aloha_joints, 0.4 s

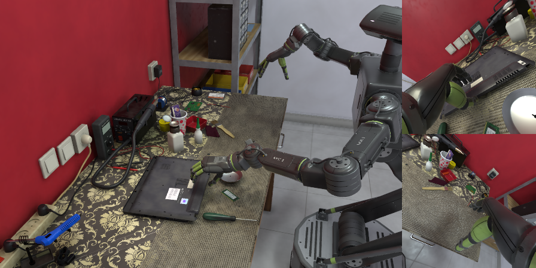R joints 79 56 -50 125 68 -101 58, 439 -225 219, 0 0 -100, 100 0 0, 96, tips 15 -12 123, 21 106 124, 4 106 125, -13 107 122, -28 104 102. L joints 71 69 -87 100 21 -37 73, 597 373 53, 42 3 -91, -91 -7 -42, 41, tips 15 -18 124, 21 -74 126, 4 -75 125, -13 -74 122, -27 -77 109. Torso joints 290. Camera 285 1382 880, 26 -82 -52, -96 -29 -2
[1.243, 1.201, -1.511, 1.742, 0.369, -0.648, 1.270, 0.43, 0.015, -0.018, 0.124, 0.021, -0.074, 0.126, 0.004, -0.075, 0.125, -0.013, -0.074, 0.122, -0.027, -0.077, 0.109, 1.375, 0.982, -0.878, 2.184, 1.186, -1.769, 1.005, 1.00, 0.015, -0.012, 0.123, 0.021, 0.106, 0.124, 0.004, 0.106, 0.125, -0.013, 0.107, 0.122, -0.028, 0.104, 0.102, 0.290]

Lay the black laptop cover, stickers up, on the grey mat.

[1.222, 1.204, -1.502, 1.745, 0.325, -0.638, 1.304, 0.41, 0.015, -0.019, 0.125, 0.021, -0.074, 0.125, 0.004, -0.074, 0.125, -0.013, -0.074, 0.122, -0.027, -0.077, 0.109, 1.375, 0.982, -0.878, 2.183, 1.186, -1.769, 1.005, 1.00, 0.015, -0.012, 0.123, 0.021, 0.106, 0.124, 0.004, 0.106, 0.125, -0.013, 0.107, 0.122, -0.028, 0.104, 0.102, 0.290]
